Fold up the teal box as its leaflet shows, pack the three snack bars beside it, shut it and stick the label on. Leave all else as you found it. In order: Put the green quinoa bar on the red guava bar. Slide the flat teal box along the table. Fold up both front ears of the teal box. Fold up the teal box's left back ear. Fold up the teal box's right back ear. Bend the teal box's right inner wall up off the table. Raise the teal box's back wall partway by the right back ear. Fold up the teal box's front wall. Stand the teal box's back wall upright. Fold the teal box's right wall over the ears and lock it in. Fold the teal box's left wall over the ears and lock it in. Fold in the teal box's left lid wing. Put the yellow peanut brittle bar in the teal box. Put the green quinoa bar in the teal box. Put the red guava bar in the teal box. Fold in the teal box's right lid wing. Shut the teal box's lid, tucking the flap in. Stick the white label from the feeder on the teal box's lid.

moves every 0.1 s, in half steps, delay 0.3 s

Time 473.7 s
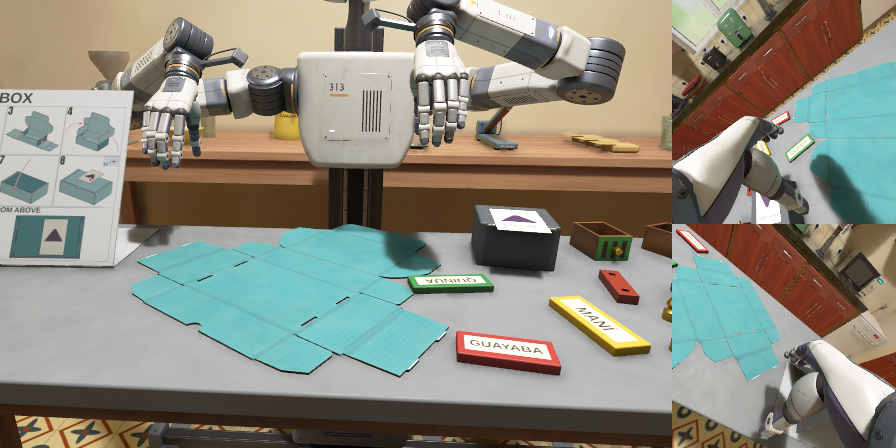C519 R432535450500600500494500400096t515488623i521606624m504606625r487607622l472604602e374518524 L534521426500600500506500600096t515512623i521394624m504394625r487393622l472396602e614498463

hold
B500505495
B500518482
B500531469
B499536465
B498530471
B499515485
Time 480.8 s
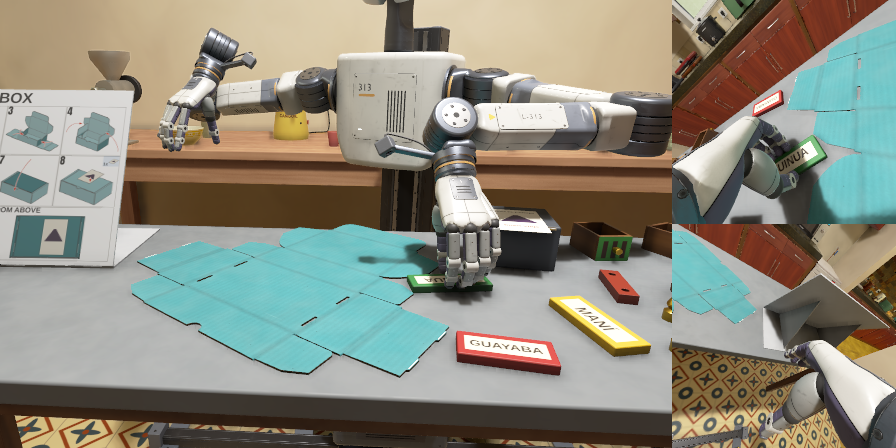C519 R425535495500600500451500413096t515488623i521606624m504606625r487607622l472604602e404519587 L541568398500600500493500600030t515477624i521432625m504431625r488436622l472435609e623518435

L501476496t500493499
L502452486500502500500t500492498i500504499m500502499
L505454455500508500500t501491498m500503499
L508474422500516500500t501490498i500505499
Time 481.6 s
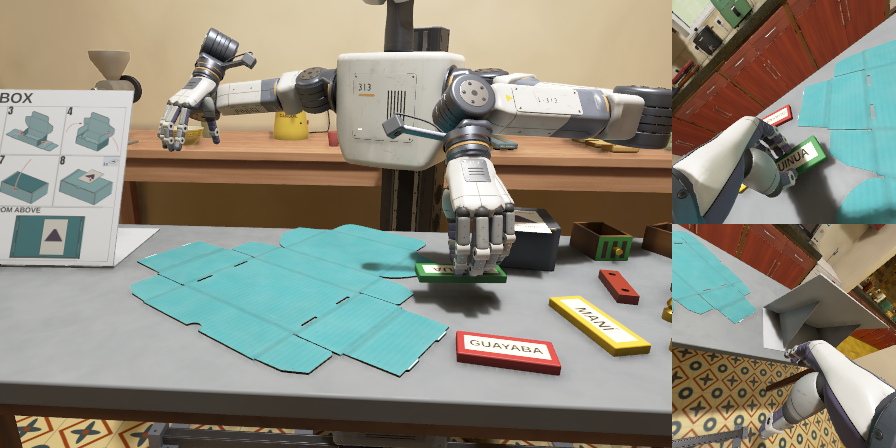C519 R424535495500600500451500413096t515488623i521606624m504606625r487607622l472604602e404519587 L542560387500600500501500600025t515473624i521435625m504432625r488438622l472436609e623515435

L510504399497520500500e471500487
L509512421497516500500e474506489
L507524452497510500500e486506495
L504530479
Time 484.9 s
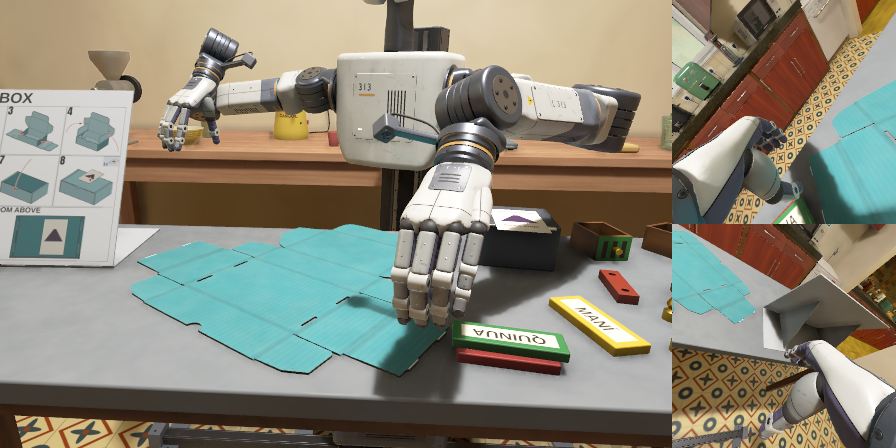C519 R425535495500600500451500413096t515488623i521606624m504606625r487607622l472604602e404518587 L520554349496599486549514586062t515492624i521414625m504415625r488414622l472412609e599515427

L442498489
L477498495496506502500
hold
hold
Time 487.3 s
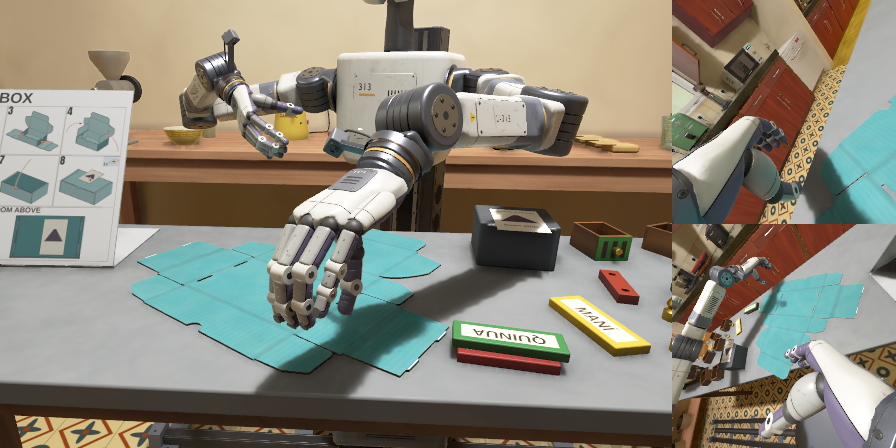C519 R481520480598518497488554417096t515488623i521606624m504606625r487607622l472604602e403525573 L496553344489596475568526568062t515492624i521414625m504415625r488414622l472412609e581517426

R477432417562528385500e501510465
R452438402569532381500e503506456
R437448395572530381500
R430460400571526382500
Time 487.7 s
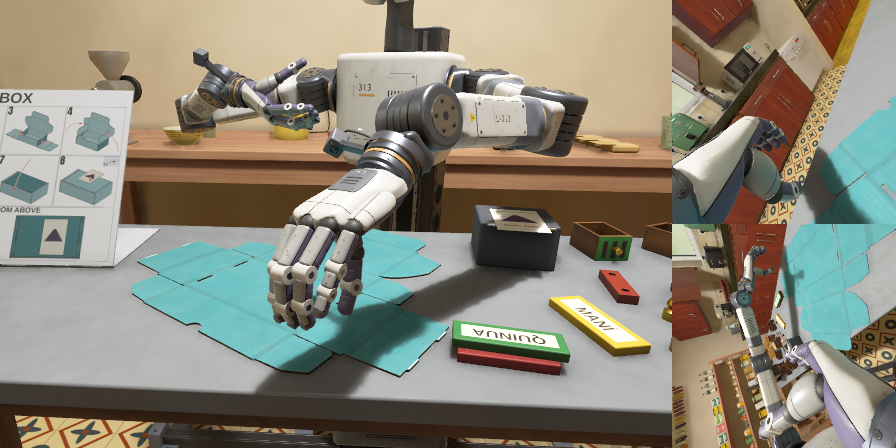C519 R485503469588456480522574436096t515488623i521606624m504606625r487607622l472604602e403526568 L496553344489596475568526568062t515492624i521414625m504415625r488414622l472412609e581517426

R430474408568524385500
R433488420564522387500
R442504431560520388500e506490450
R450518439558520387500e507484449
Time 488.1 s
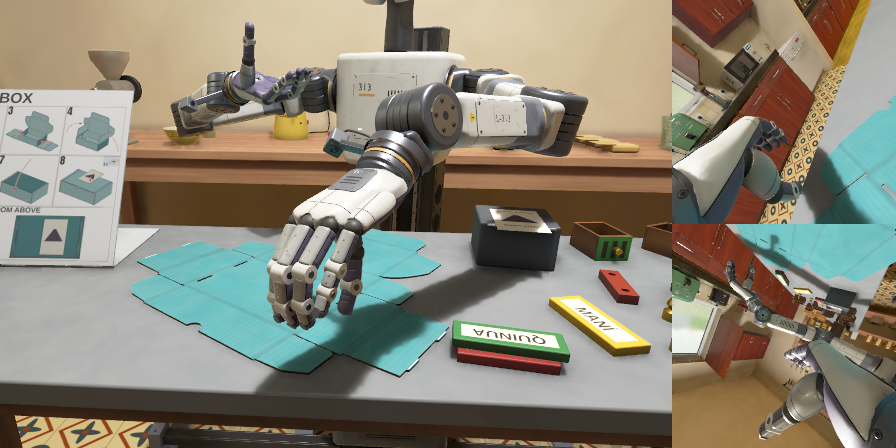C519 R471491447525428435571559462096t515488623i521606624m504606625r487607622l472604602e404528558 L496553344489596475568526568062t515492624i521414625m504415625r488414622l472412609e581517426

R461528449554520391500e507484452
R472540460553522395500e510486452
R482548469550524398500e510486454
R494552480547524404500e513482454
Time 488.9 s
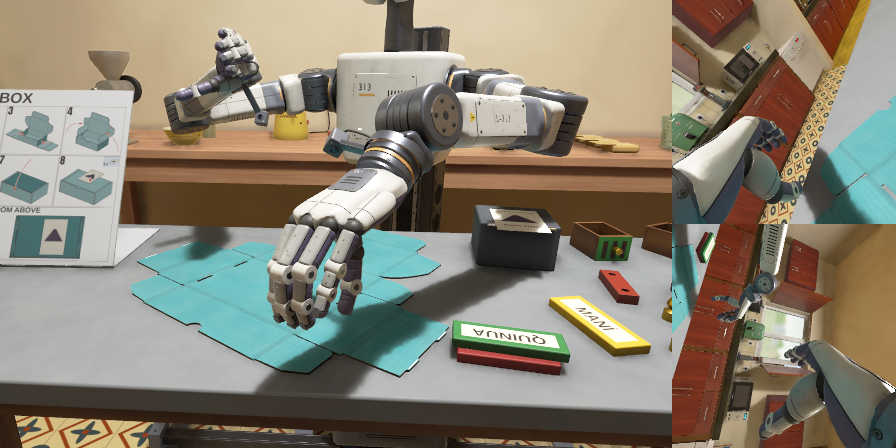C519 R452506424454537419568456441096t515488623i521606624m504606625r487607622l472604602e407522537 L496553344489596475568526568062t515492624i521414625m504415625r488414622l472412609e581517426

R516548518538534442500e513484466
R518548522537534450500e512486470
R515544525534532458500e509484479
R512542528533530465500e508486483
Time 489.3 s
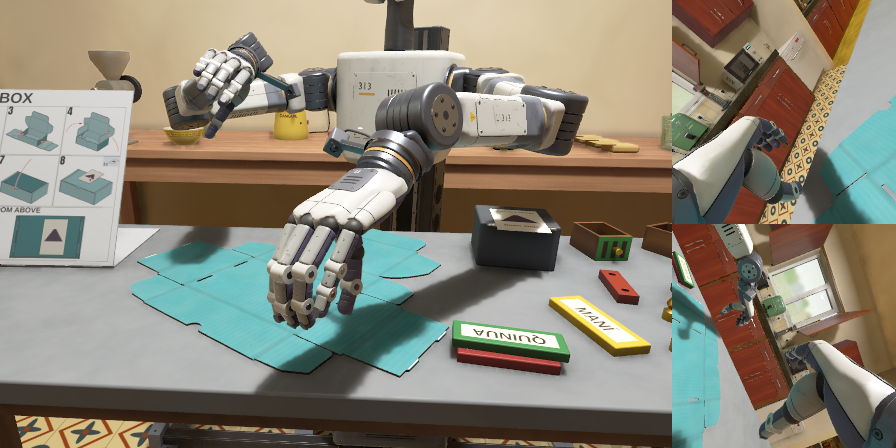C519 R454517425466574442531451419096t515488623i521606624m504606625r487607622l472604602e409519531 L496553344489596474568526568062t515492624i521414625m504415625r488414622l472412609e581516426

R509536528529528472500e509490481
R508532527525524480500e508494483
R505524521522520485500e507492487
R503516517517516491500
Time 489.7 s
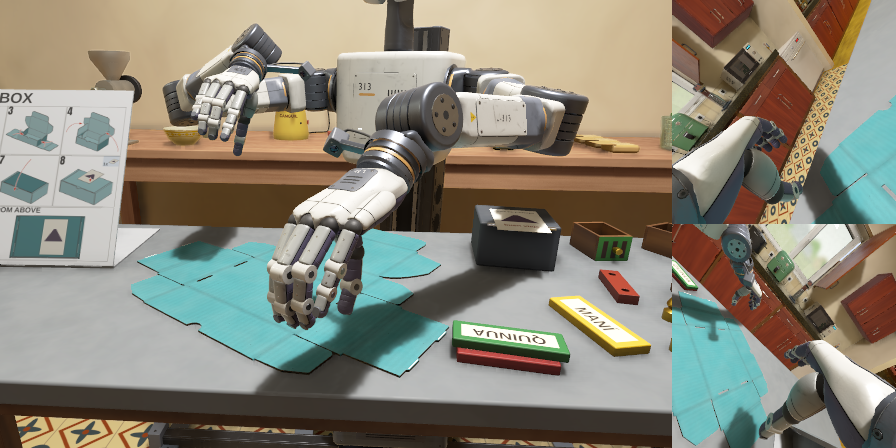C519 R458527432483593469497468405096t515488623i521606624m504606625r487607622l472604602e411516526 L496553344489596474568526568062t515492624i521414625m504415625r488414622l472412609e581516426

R503512514511510494500
R502510510507506496500
hold
R500500500
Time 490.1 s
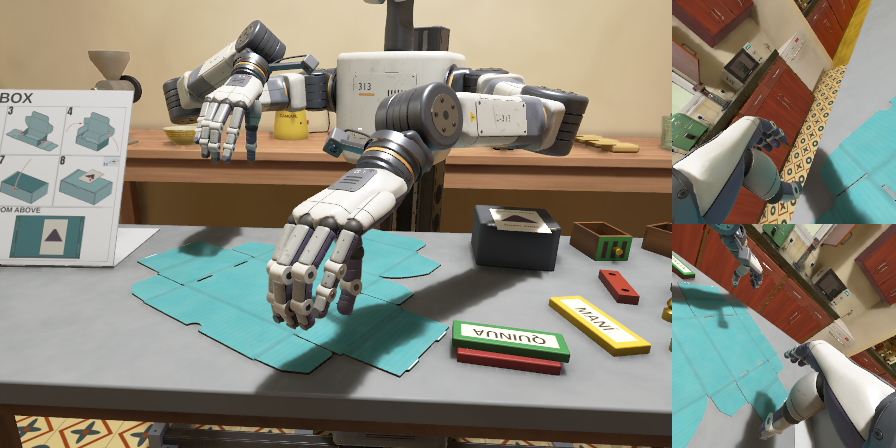C519 R459533437491599486480484403096t515488623i521606624m504606625r487607622l472604602e413515524 L496552344489596474568526568062t515492624i521414625m504415625r488414622l472412609e581516426

hold
hold
R500500500
hold
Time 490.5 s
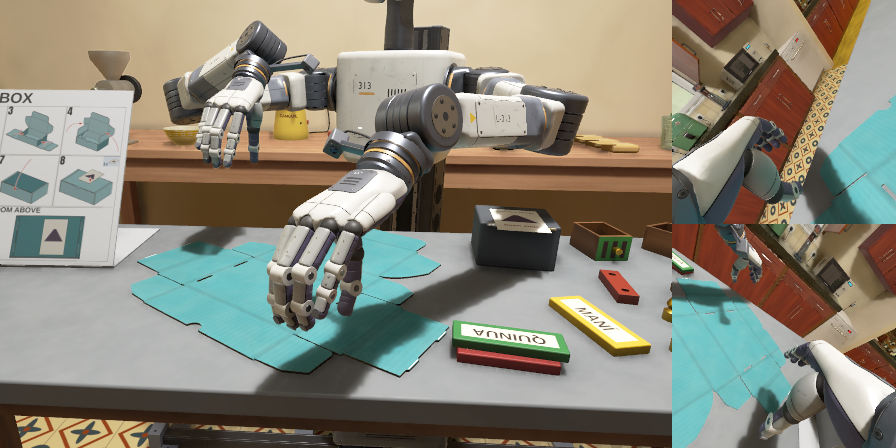C519 R460534438492599489477488403096t515488623i521606624m504606625r487607622l472604602e413515523 L496553344489596475568526568062t515492624i521414625m504415625r488414622l472412609e581516426

Lt500504501i499495501m500511496r500505499l500501500
Lt500511501i497488501m501530483r500523491l502516500
Lt500517499i495485499m501538465r502542469l506540488
Lt500516498i495486498m502527459r502538453l507547464
Lm501513471r502521459l503531453
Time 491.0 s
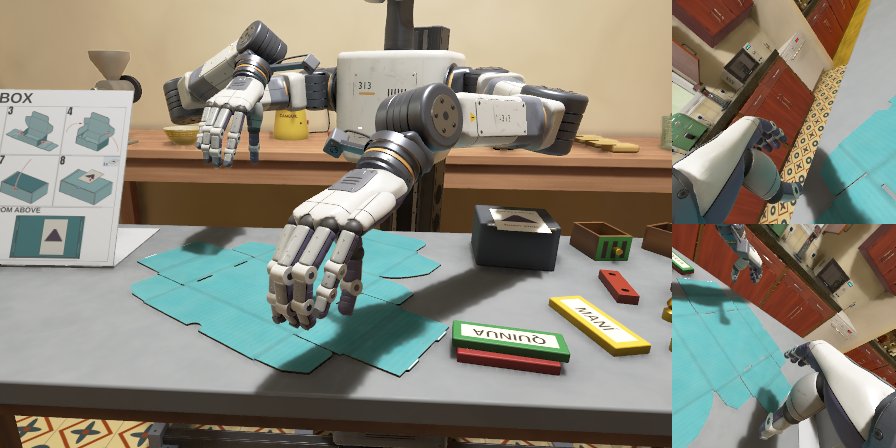C519 R460534438492599489477488403096t515488623i521606624m504606625r487607622l472604602e413515523 L496553344489596475568526568063t515494625i521411626m504421623r488417621l472413610e581516426

Lm501504487r501505477l501510466
Lm500502493l500500486
Lm500500495l500498495
Lm500500496r500500498l500499496
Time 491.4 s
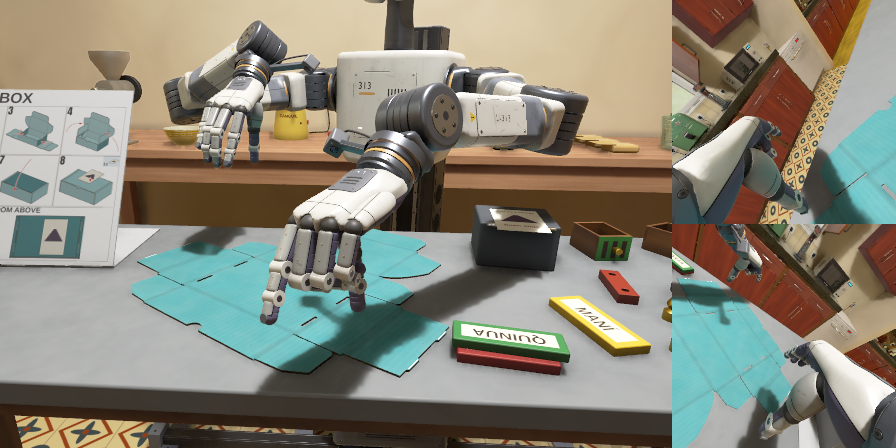C519 R460534438492599489477488403096t515488623i521606624m504606625r487607622l472604602e413515523 L496553344489596475568526568071t515512623i515395624m506455580r490460573l478463570e581516426

Ri499500500m500490500r500497501 Lr500500498
Ri497500500m500466493r500476499l501488505 Lr500500497l501500499
Ri495500500m501445471r501442481l504457504
Ri495500500m502450457r502440455l507437481
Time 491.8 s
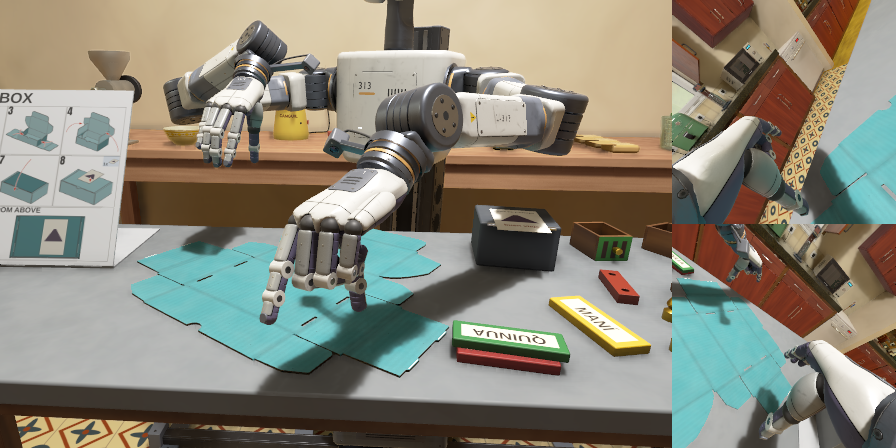C519 R460534438492599489477488403096t515488623i521606624m504606625r487607622l472604602e413515523 L496553344489596475568526568072t515512623i515395624m506456575r490460569l478461560e581516426

Rm502472461r503461449l506449456
Rm501492479r502489464l503477457
Rm501497492l500498474
Rm500500494r500500495l500501494
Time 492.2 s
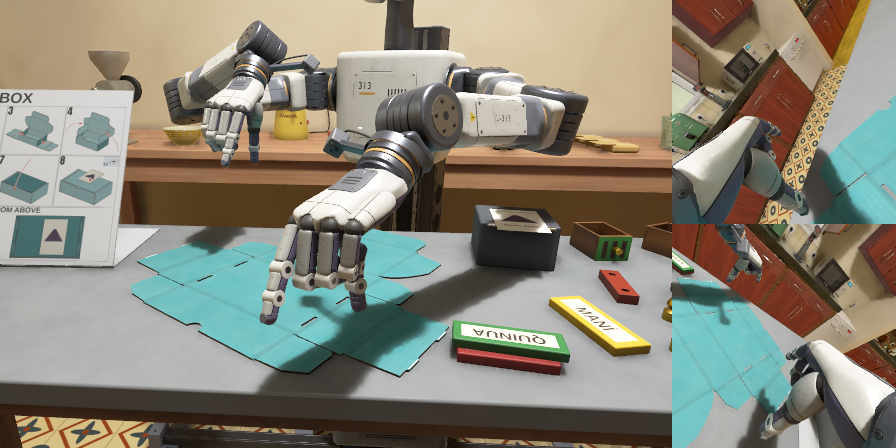C519 R460534438492599489477488403073t515488623i516605624m505547591r489544592l477549597e413515523 L496553344489596475568526568072t515512623i515395624m506457574r490460567l479461560e581516426

R497504494t500506502i500488502m500500496l500501496 L500502500t500494502i500512502
R480518475t500512501i500483498 L500506500t500488501i500517498
R462534456500500503500t500511501i500484496r500500499 L500512500i500516496
R453542445t500511499i500487487 L499514499t500489499i500513487
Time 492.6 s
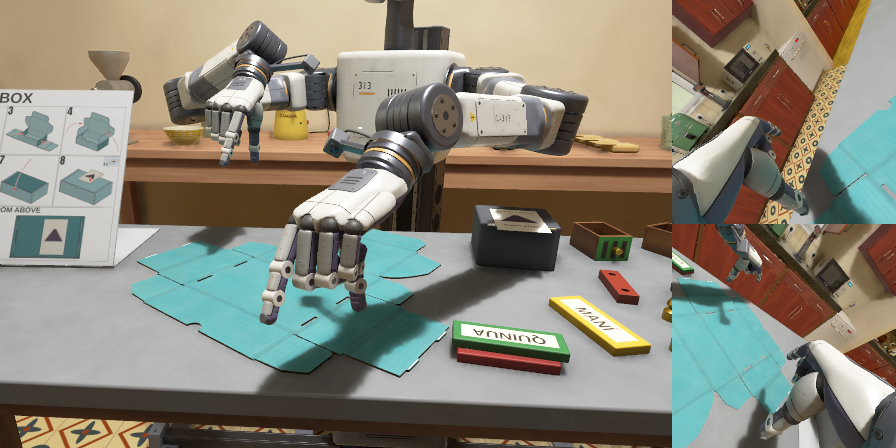C519 R460534438492599489477488403070t515489623i515603624m506544575r490540567l478539562e413515523 L496553344489596475568526568069t515511623i515397624m506457574r490460566l479461560e581516426

R453542445t500509495i501489485 L499514499t500491495i501510485
R455542446497498503500t500511489i500496493 L500514500t500489489i500504493
R453542445t500512483i500497494e507512490 L501514501t501488483i501503494
R453542445497500503500t500511492i500497498m500500499 L500514500t501489492i500503498
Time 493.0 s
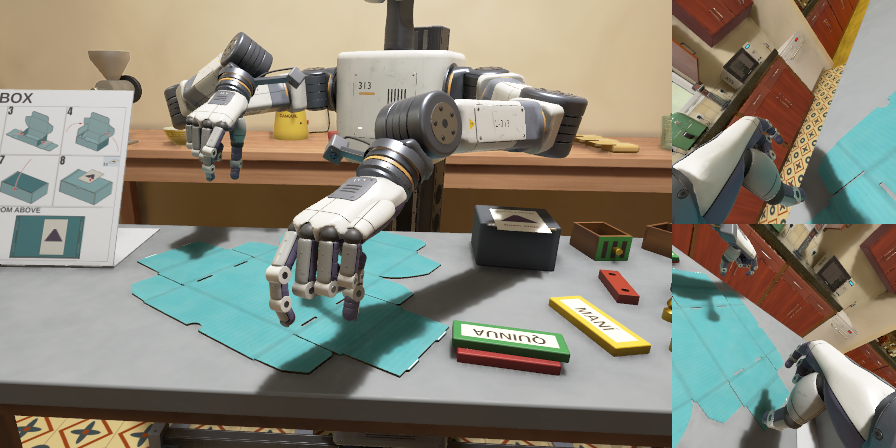C519 R452541429491599490477488403046t515502624i515583616m506544575r490540566l478539559e414518523 L496555344489596475568526568046t515498624i515418616m506457574r490460566l479461560e581517426

R453540445t500511503i502487494m500500497r500500498l501500498 L501514499t500489503i502513494m500500497r500500498l500500498
R456540444497500503500t500499501i500500499m500499500r500501500l501500500 L500512500t500501501i500500499m500499500r500499500l500500499
R453542445t500498495m500500501r500500501 L501514501t500502495m500500501
R453542445499500504500t500496493r500500501 L500514500t500504493r500500501l500500501
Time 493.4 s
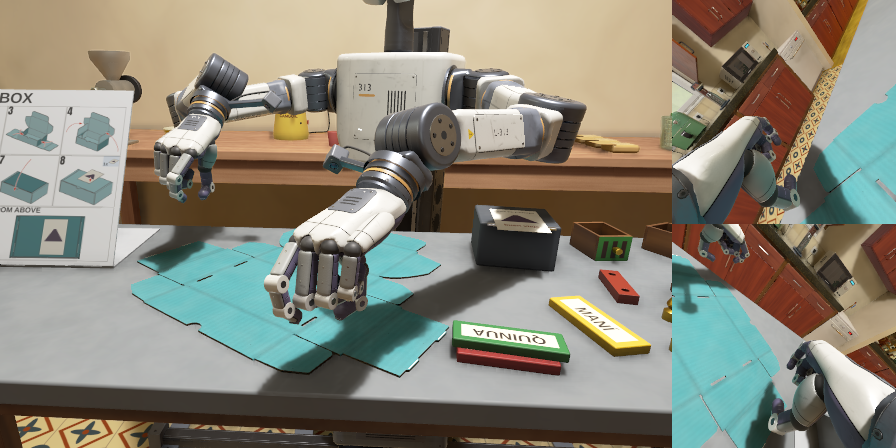C519 R442550416489599489478486403026t516518612i516574608m506544574r490540566l478539559e416522519 L496558344489596475568526568026t516482612i516425608m506457574r490460566l479461560e581519426

R453542445t500499495 L500514500t500501495
R455542443 L500514500499502499500
R459538450497500503500 L500512500
R475522471 L500508500500500500500
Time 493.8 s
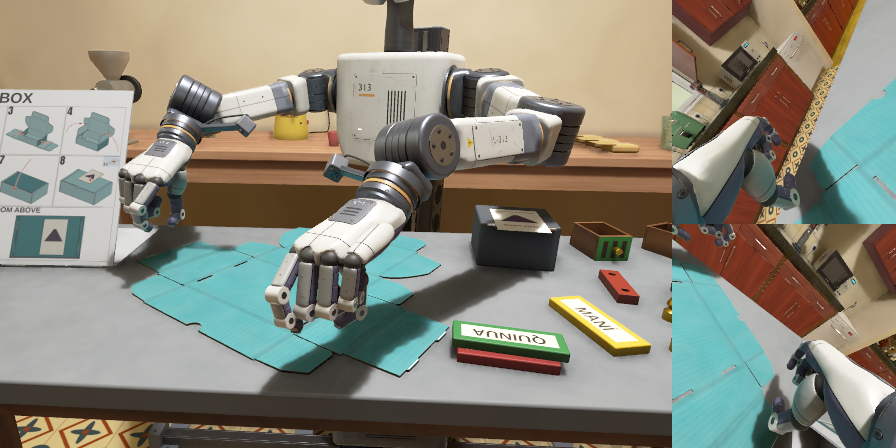C519 R433558406488599488479486403029t516516608i516577607m506544574r490540566l479539559e419524516 L496561344489596475568526568029t516484608i516423607m506457575r490460566l479461559e581520426

R491508489
hold
hold
R500500500
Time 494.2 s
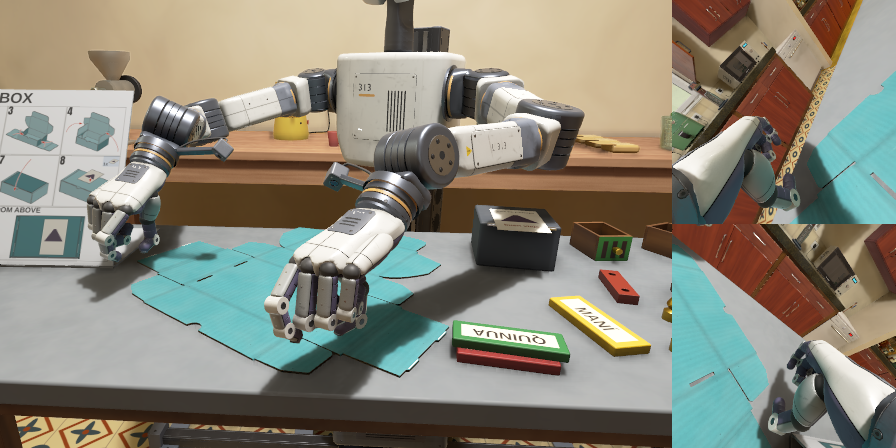C519 R426564398486598488479485403029t516516607i516577607m506544575r490540566l479539559e425526510 L496563344489596474569526568029t516484607i516423607m506457575r490460567l478461560e581521427

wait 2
R500502500 L500502500
R500516500e499500501 L500516500
R500534500 L500534500
R497542500 L500544500
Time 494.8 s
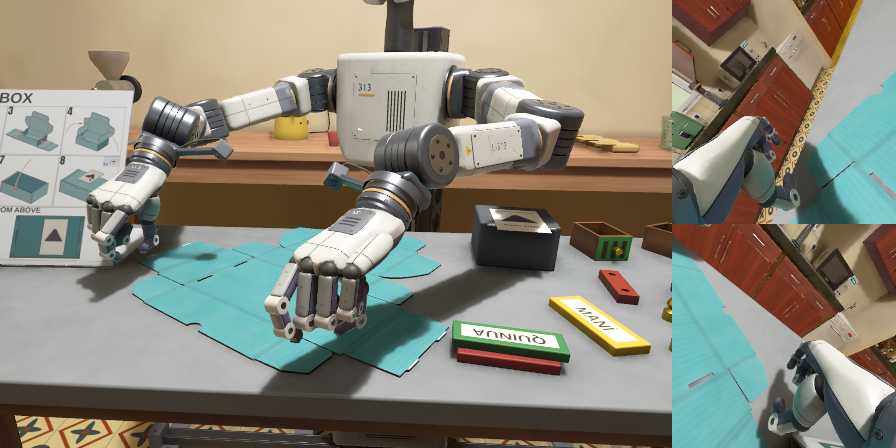C519 R426564398486598487479484404029t516516607i516577607m506544575r490540566l479539559e425526510 L496563344489596474569526568029t516484607i516423607m506457575r490460567l478461560e581521427

R500542500500498500500 L499542501
R501528501 L499526501
hold
R500500500
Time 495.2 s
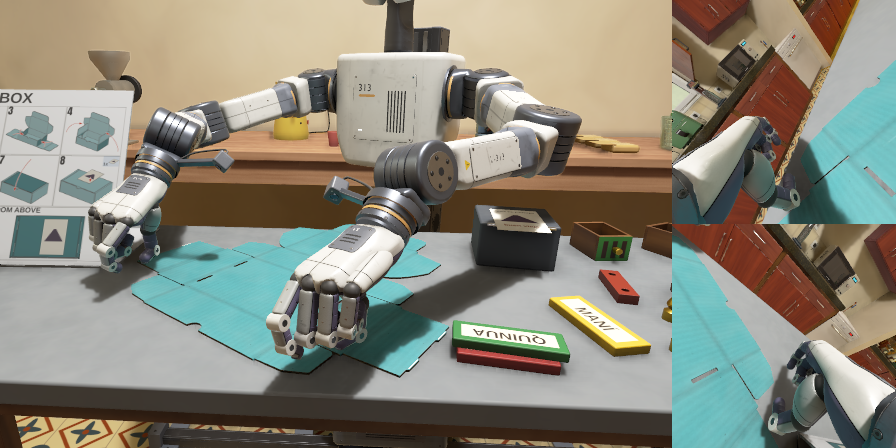C519 R426569398486598487479484404029t516516607i516577607m506544575r490540566l479539559e425528510 L496568344489596474569526568029t516484607i516423607m506457575r490460567l478461560e580524427

hold
L500500500
R500502500 L500502500
R500504500 L500504500
R500506500 L500506500
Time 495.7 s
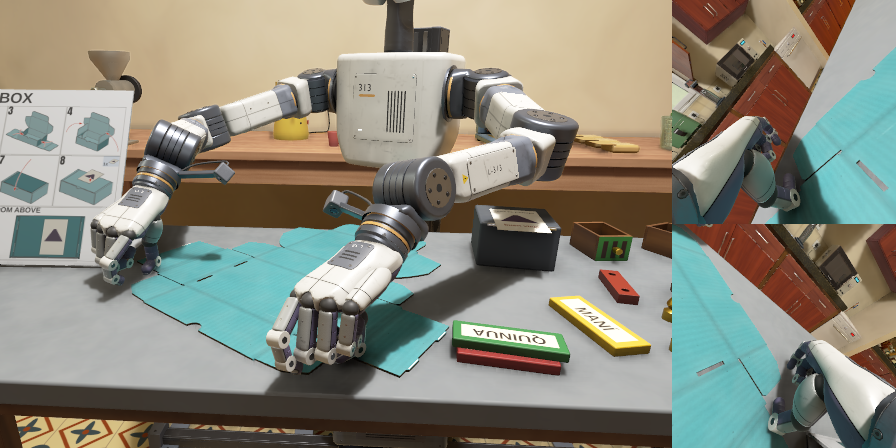C519 R426573398486598487480484403029t516516607i516577607m506544575r490540566l479539559e425530510 L496572344489596474569526568029t516484607i516423607m506457575r490460567l478461560e580526427

hold
hold
hold
hold
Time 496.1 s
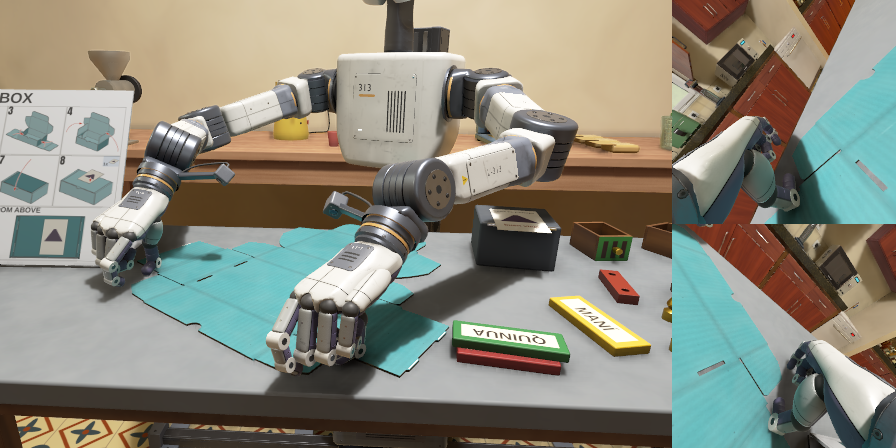C519 R426573398486598487480484403029t516516607i516577607m506544575r490540566l479539559e425530510 L496572344489596474569526568029t516484607i516423607m506457575r490460567l478461560e580526427

hold
R499504499
Lt500501500
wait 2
R508504497 L499504504
R518504498 L497504511500502500500
R526504502500496500500 L500504520500506500500t501501500
R524504509500492500500 L506504525500512500500e528496496
R523504516500486500500t502499500 L512504528501518499500t502501500
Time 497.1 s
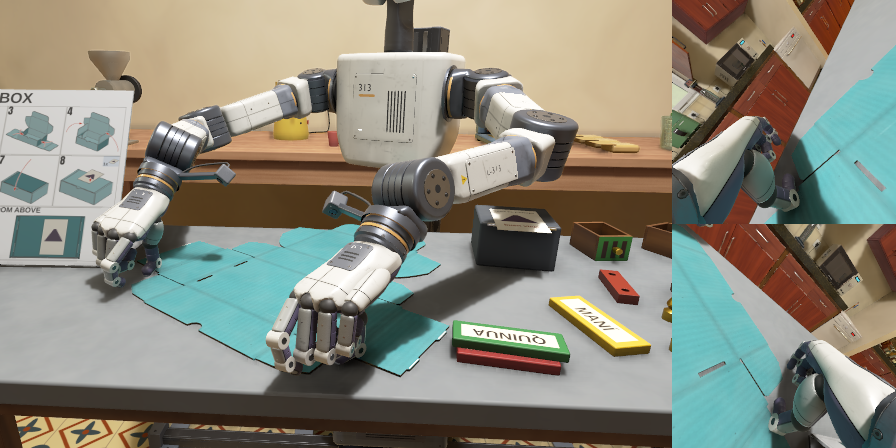C519 R427574398486598487480484403029t515516607i516577607m506544575r490540566l479539559e426530510 L496572345489596474569526568029t515484607i516423607m506457575r490460567l478461560e580526427

R523502519499482499500 L515504531501522499500
R525502521499480499500 L519504532501524499500
R525502521499480499500 L521504533500524497500t502500500
R526502522500480500500 L521504533500526497500
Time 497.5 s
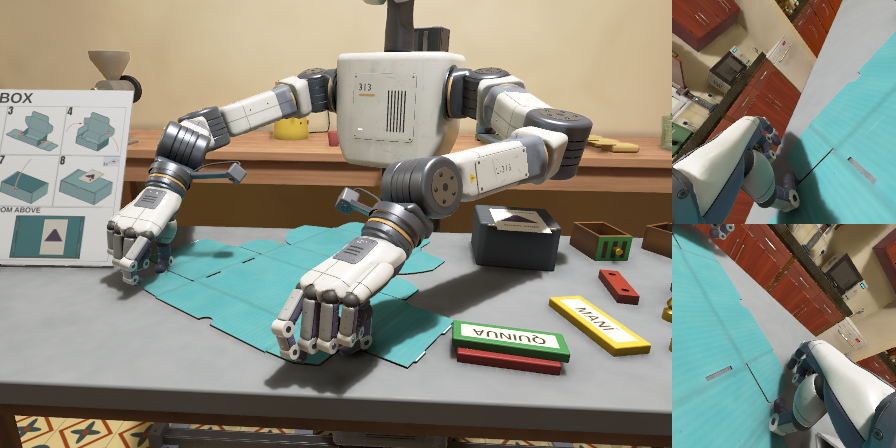C519 R432574400487598486486485402029t515516607i516577607m506544575r490540566l479539559e425531511 L497572350488596476575525561030t515484607i516423607m506457575r490460567l478461560e585525427

R523504522500480500500 L519504532501526499500
R523504522499480499500 L519504532501526499500
R522502524499480499500 L518504534501524499500
R525502523500478500500 L519504535501524499500
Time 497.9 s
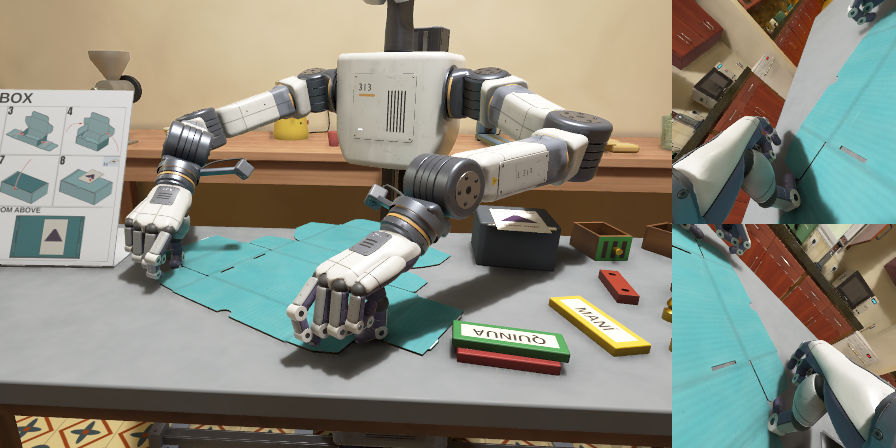C519 R437574405489598484500484401030t516516607i516577607m506544575r490540566l479539559e421532516 L501572357486597478585523547030t516484607i516423607m506457575r490460567l478461560e593526428

R523502522500480500500e488496516 L519504532501524499500
R523502522499480499500e486494517 L519504532501526499500
R523502522499480499500 L519504532503526497500
R523502522499480499500 L518504534503526497500t500499500
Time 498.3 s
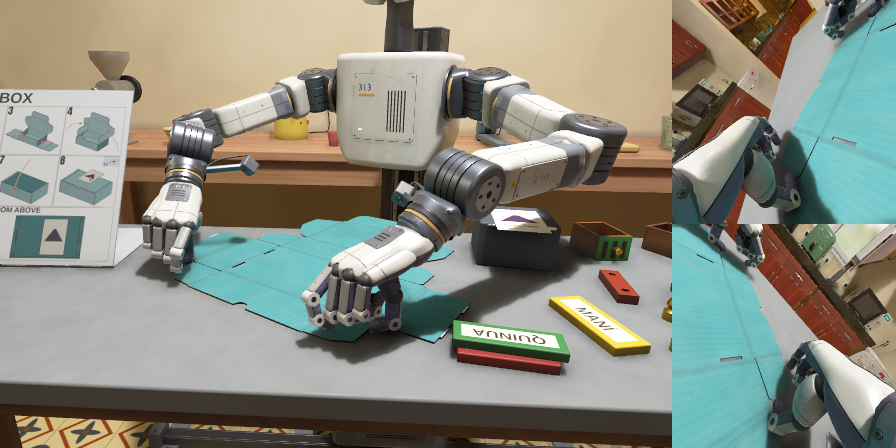C519 R442574409492598483514484402030t516516607i516577607m506544575r490540566l479539559e419533520 L505573364484597481592521532030t517484607i516423607m506457575r490460567l478461560e599528429

R523502522500478500500t501500500 L519502532501524499500t499500500
R522502521500478500500 L519502532501524499500
R522502521499480499500 L518502534501524499500
R523502522499480499500 L519502532501526499500
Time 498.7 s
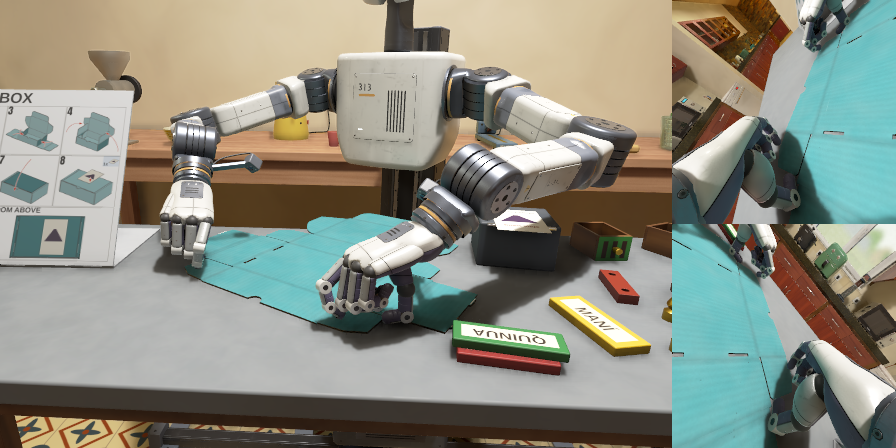C519 R447573414495598481528483405030t516516607i516577607m506544575r490540566l479539559e416532523 L509573371483597485597519515029t516484607i516423607m506457575r490460567l478461560e604529430

R522502521499482499500 L516502529501524499500t501500500e516494504
R513502512500488500500 L510502518501514499500e506496500
Le503498500
L500502500
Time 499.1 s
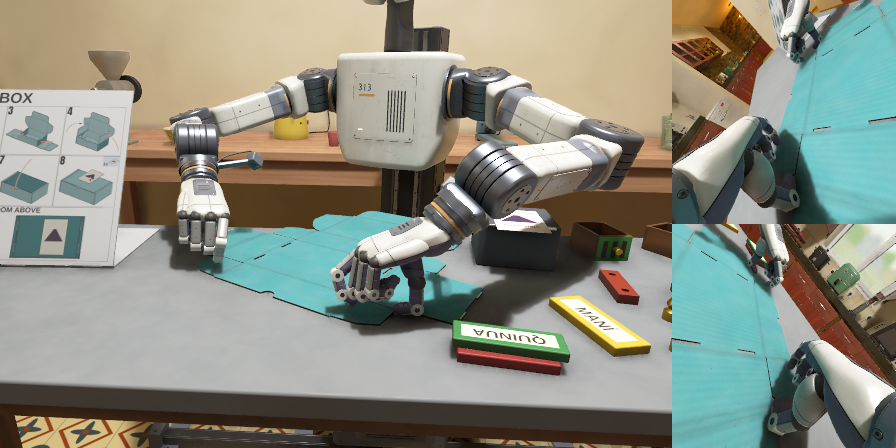C519 R451573418497598480542483411029t516516607i516577607m506544575r490540566l479539559e415532526 L513573378482598489598518498030t515484607i516423607m506457575r490460567l478461560e608530431

hold
Rt499500500
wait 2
R490502493496488502500 L498502487497514503500
R484502488492476503500 L497502477493526507500
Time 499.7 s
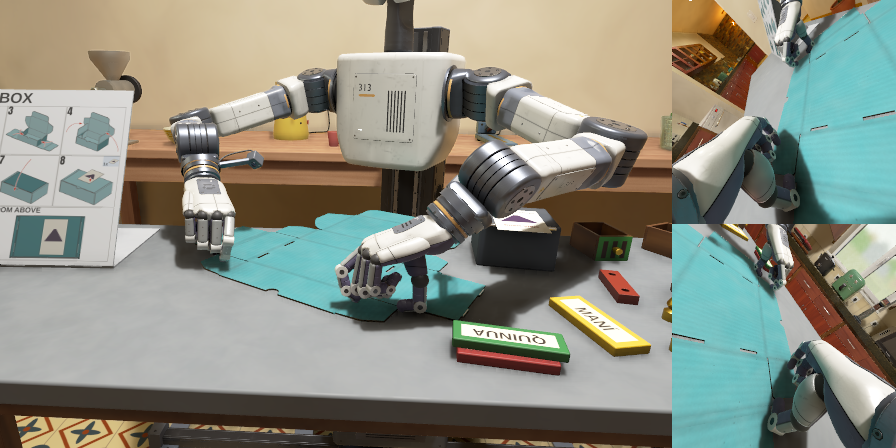C519 R453573420498598480545483412029t516516607i516577607m506544575r490540566l479539559e414532527 L514573380482598490598517494030t516484607i516423607m506457575r490460567l478461560e609529432

R487502485490476502500 L492500479493526507500
R498502484493484502500 L488500492496518504500
R508502486496490502500 L486502503
R512502487 L485502507499502501500
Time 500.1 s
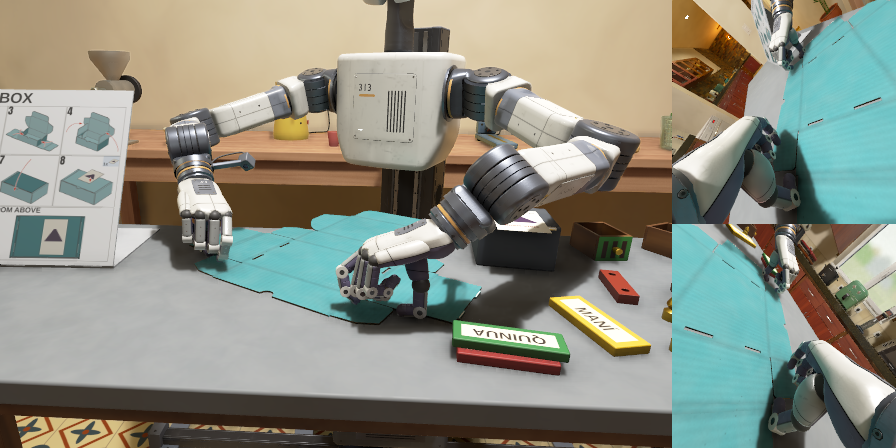C519 R451573418499597477554481418029t516516607i516577607m506544575r490540566l479539559e415533526 L513573377478597490596520483029t517484607i516423607m506457575r490460567l478461560e605530431

R511502491 L489502506
Rt501501500 Lt500498499
R507504496
Rt503502499
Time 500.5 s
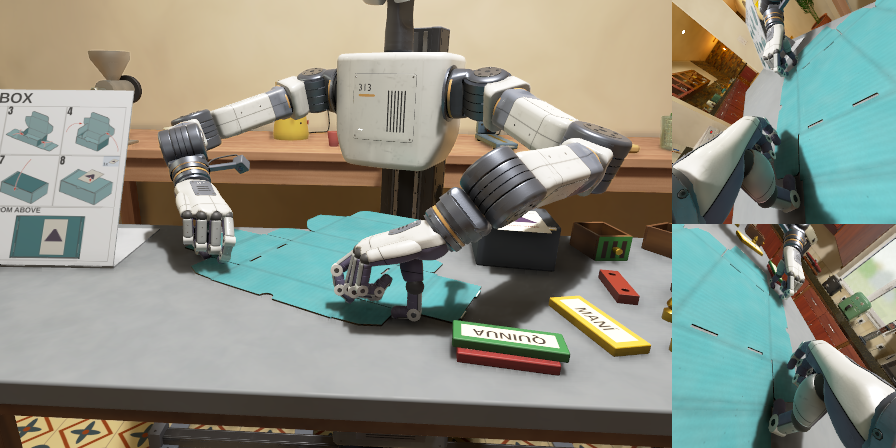C519 R452573416499597475559480422031t515515607i516577607m506544575r490540566l479539559e416534524 L511573377476597489595521477031t515485607i516423607m506457575r490460567l478461560e602531430

Lt502497499
R507496496500502500500t504503499 L490494504501500499500
R510484496504502501500 L489482506500500494500t503497499
R515470493506500503500 L485468507
R521460490t503504498 L482460513500500497500t503496498
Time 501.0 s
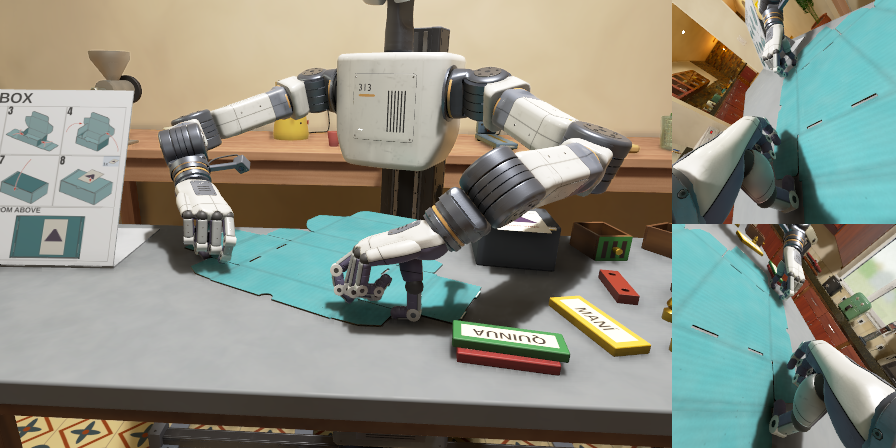C519 R452573415499597474559480422031t514514607i516577607m506544575r490540566l479539559e416534524 L511573377477597489595520477031t514485607i516423607m506457575r490460567l478461560e602531430

R525456485499500499500 L475460518500500500500
R531460482496502496500t503505497e505480483 L469464521502500504500t504496497
R526464481490502493500t500501499 L474468516503498511500t501500499
R525466482486500489500t498498501 L475466518505498518500t499502501
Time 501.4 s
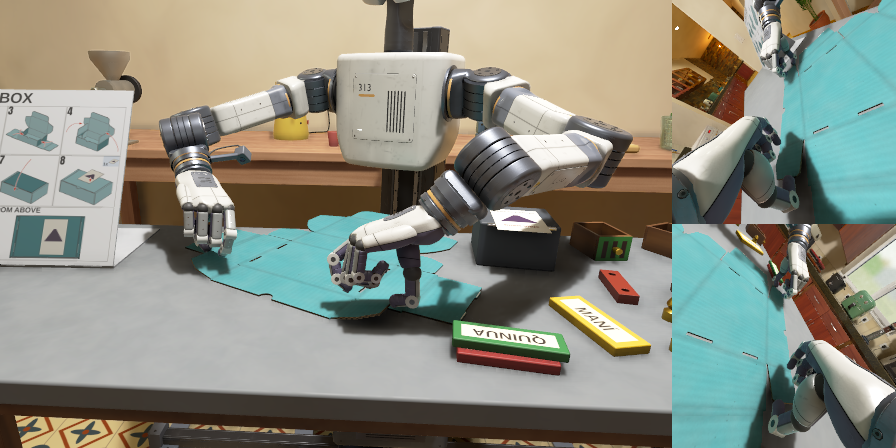C519 R453568415497597478559484421031t515514608i516577607m506544575r490540566l479539559e417530522 L510568377480597488596517477031t515485608i516423607m506457575r490460567l478461560e601528429

R528472482483500486500 L474472519506500522500t498503501
R532480481481502488500 L469480521506498522500e509510505
R531496479487510490500 L469494518503492517500
R524512478496520496500 L472512515500480506500
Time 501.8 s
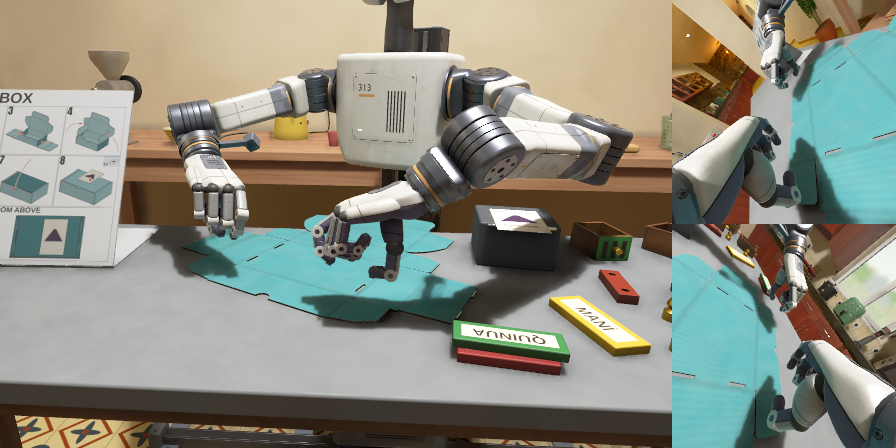C519 R459561411502596472558476422027t518518606i516577607m506544575r490540566l479539559e417529520 L504561381473596490594524477027t518482606i516423607m506457575r490460567l478461560e601528429

R519522480503530500500 L473522511500470497500
R518522478507534504500 L473522508500464492500
R516520480509538505500 L475520506500464489500
R515520478511538505500 L475520506500464486500
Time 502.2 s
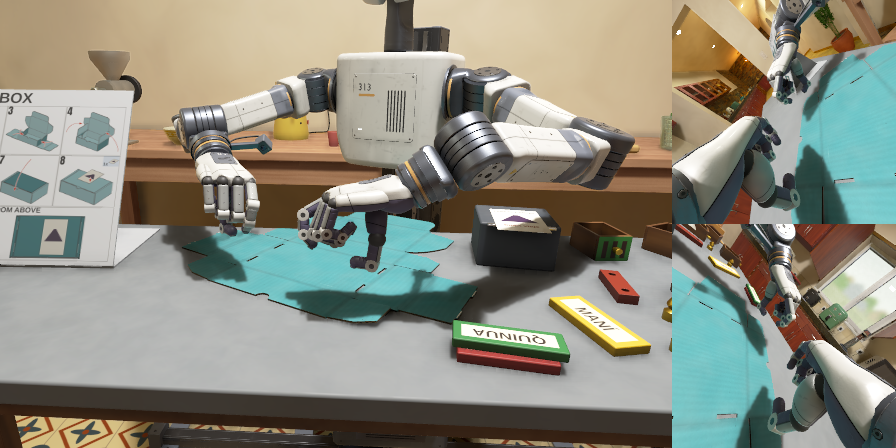C519 R465559407506593463551466421029t516516607i516577607m506544575r490540566l479539559e419531518 L498559385463593490592535484029t516484607i516423607m506457575r490460567l478461560e603529430

R514522480513538504500 L475522506501462487500
R514524480513538504500 L475524506501462487500
R511522486510530504500 L482520505501470490500
R507512493506516503500 L490510502500484494500
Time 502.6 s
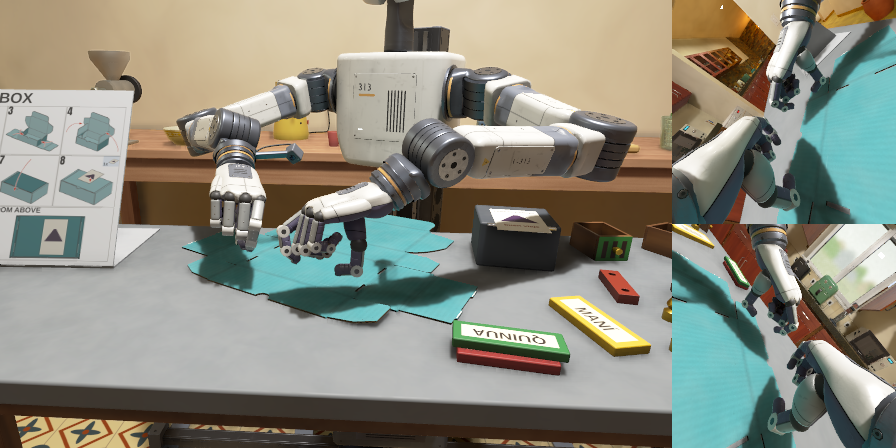C519 R468564403494595469530472409029t516516607i516577607m506544575r490540566l479539559e424532512 L493564386474595482596527508029t516484607i516423607m506457575r490460567l478461560e602526429

hold
hold
hold
hold
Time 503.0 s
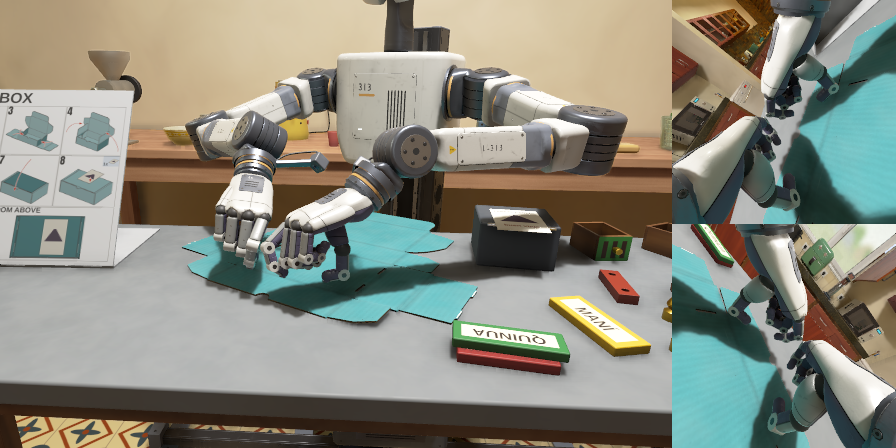C519 R469568400487597478512479403029t516516607i516577607m506544575r490540566l479539559e431533506 L490567387485597479594521527029t516484607i516423607m506457575r490460567l478461560e598524428

hold
R500498500
hold
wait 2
R465500522501486499500 L535502481504512498500
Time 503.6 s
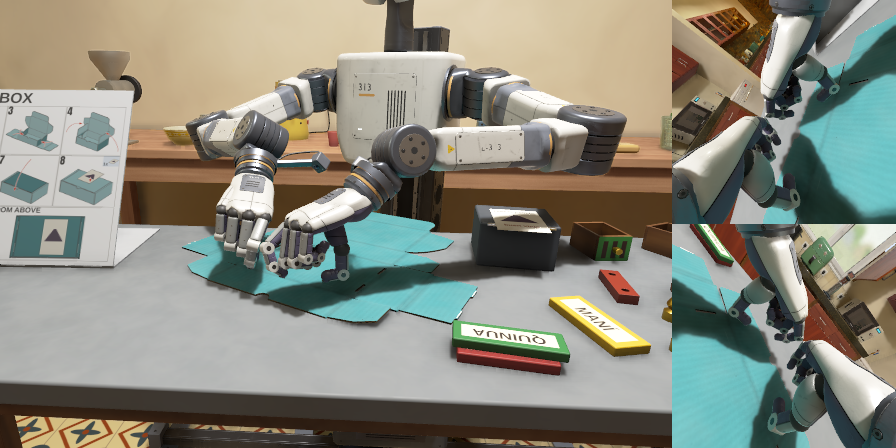C519 R470567400487597478512479403029t516516607i516577607m506544575r490540566l479539559e431533506 L490567387485596479594521527029t516484607i516423607m506457575r490460567l478461560e598524428

R432502543504470496500 L568502463506526497500
R409502555506464494500e431484572 L586500450506534497500
R414502553506464494500 L581500453506536497500
R425506547504468496500 L574508457504530498500
R444514535503474497500 L557514469504524498500
